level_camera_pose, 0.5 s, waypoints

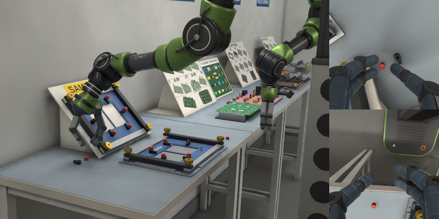R 373 387 1530, 0 100 0, -28 0 -96, 30, tips 0 -24 146, 12 23 147, -12 23 147. L -225 401 1313, 1 100 1, -89 1 -46, 18, tips 0 18 145, 12 -17 147, -12 -17 147. Base. Camera 468, 1 22 98, 100 -3 0
R593597632500600500472500404030t500500500i500500500m500500500 L444600578501600501411501454018t500500500i500500500m500500500 B500500500

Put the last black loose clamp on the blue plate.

L436604576500600500414500449018t500501500
